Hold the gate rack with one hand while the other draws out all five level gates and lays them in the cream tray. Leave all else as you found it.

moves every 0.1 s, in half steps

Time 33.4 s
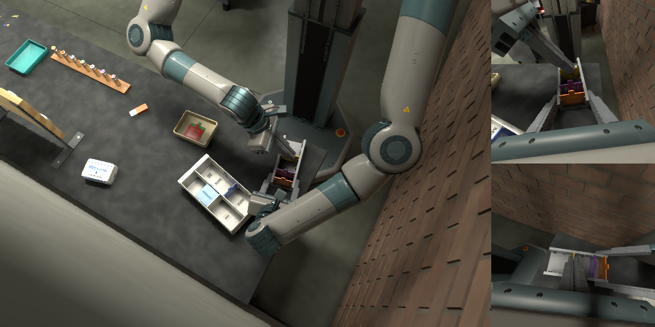C567 R517734350551585484470500405001e422678420 L510741334523563574595500470069e562662323

R501498502
hold
R501496502
R501492502
R501478502
R501462502
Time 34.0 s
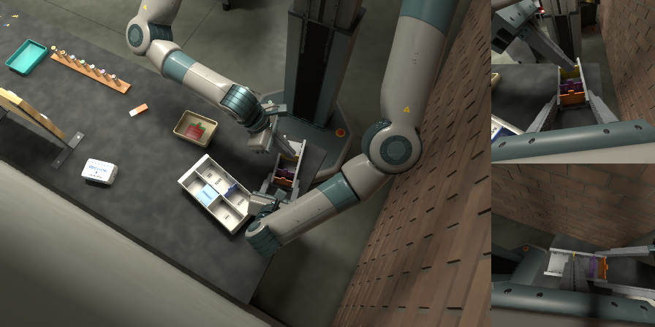C567 R517732350551585484470500405001e422678420 L510741334523563574595500470069e562662323

R499450503
R499450503
R499464503
hold
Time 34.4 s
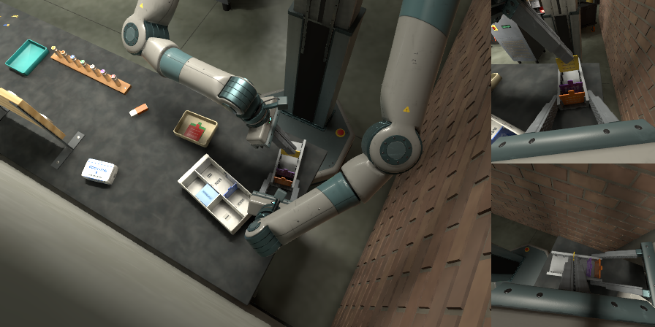C567 R517725350551585484470500405001e420675418 L510741334523563574595500470069e562662323

hold
hold
R481488510497500502500
R457478519492502503500
R426466530486504504500
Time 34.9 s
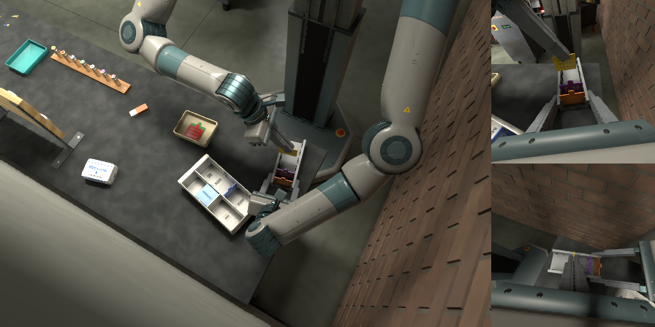C567 R514723351550585482470498405001e417674420 L510741334523563574595500470069e562662323

R406464539484506506500
R392472543481506508500
R386486545481506508500
R384502546479506509500
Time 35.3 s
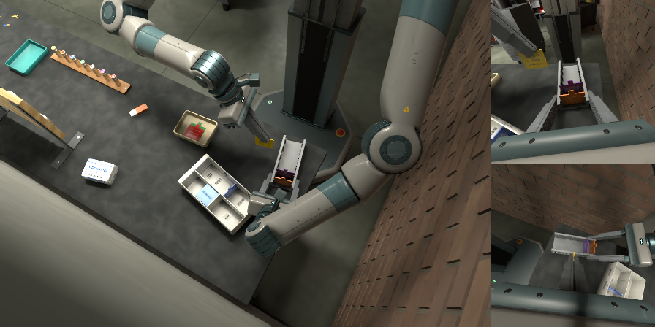C567 R496718358546584471466486407001e404670435 L510741334523563574595500470069e562662323

R384512546479506509500
R384516546479506509500e439464622
R384518546479506509500
R384518546479506509500
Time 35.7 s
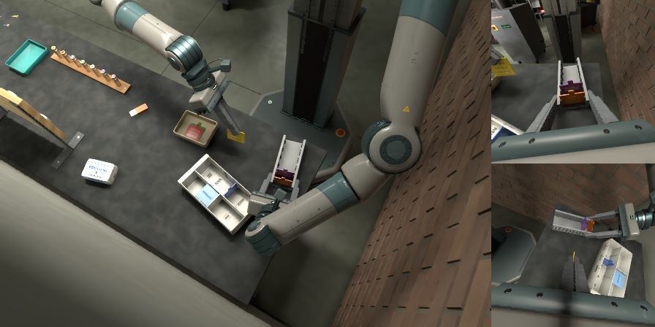C567 R475721365540582459464473411001e393665457 L510741334523563574595500470069e562662323

R384518546479506509500
R384518546479506509500
R387520544481506508500
R398528539481506508500
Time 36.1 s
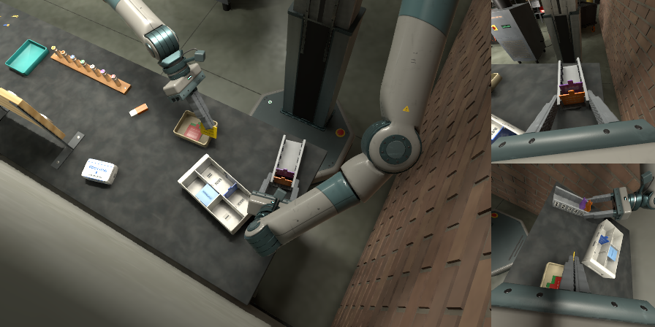C567 R455724373535578448463461416001e386656478 L510741335523563574595500470069e562662323

R417536531481506508500e494470574
R445544522486506507500e503490548
R468544514487504506514
R487530506
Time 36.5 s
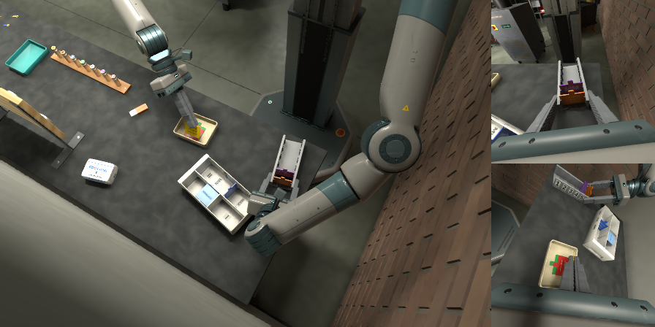C567 R443732377530574440462451421006e386653489 L510741335523563574595500470069e561662323

R495514503497502502500
hold
hold
R504498502
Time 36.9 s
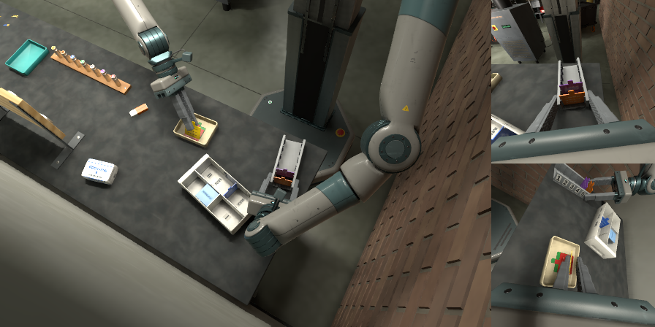C567 R442734377529573438461450422015e387654490 L510741334523563574595500470069e561662323

R506498506
R512502518
R518504531
R524506544
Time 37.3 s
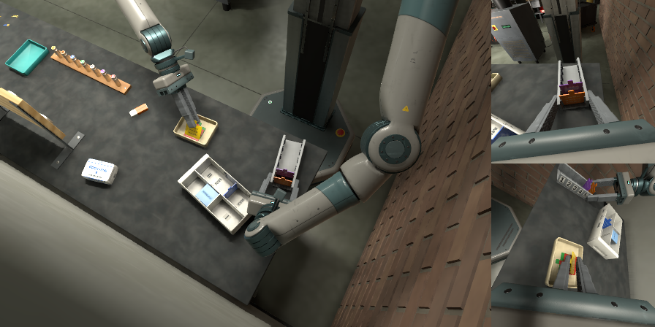C567 R443734381529573438462450422015e387654492 L510741334523563574595500470069e561662323

R524504544
R519504533
hold
hold
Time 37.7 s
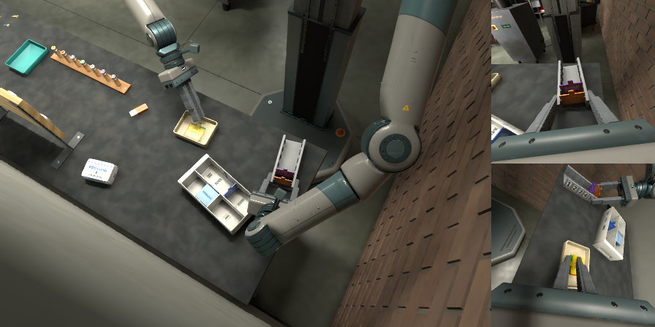C567 R446735386529573438461450422015e389654497 L510741335523563574595500470069e561662323

hold
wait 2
R503498501
R504498499
hold
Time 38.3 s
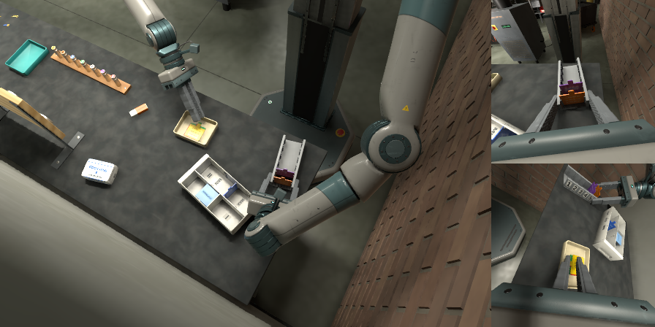C567 R446735386529573438461450422015e389655497 L510741335523563574595500470069e561662323

hold
hold
R509478496502500499500
R519458490505498497500
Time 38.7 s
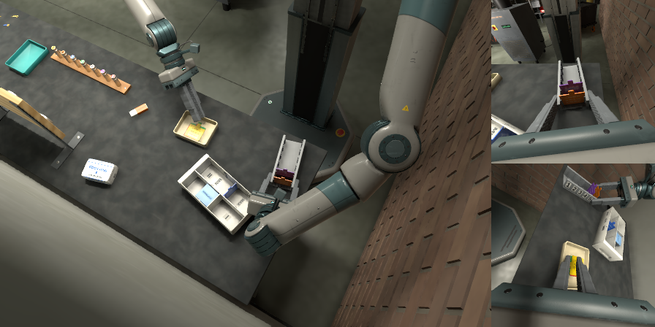C567 R446735385529573439461450422015e389655496 L510741334523563574595500470069e561662323

R545448470511496495500
R569454452517494493500e491522410
R589470436521492491500
R595484430522492490500
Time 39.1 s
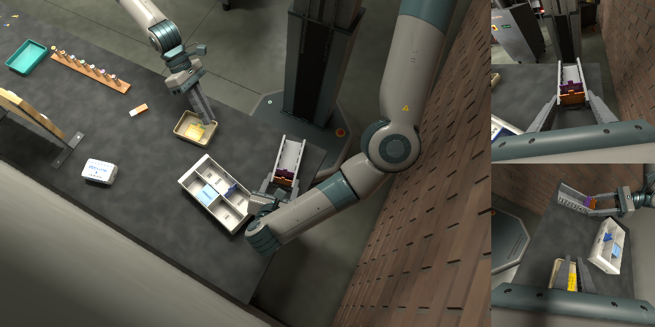C567 R458727376534578447462460416015e388658484 L510741335523563574595500470069e561662323

R598494428522492490500
R601496428521492491500
R601496428521492491500
R600496426521494491500e546532356
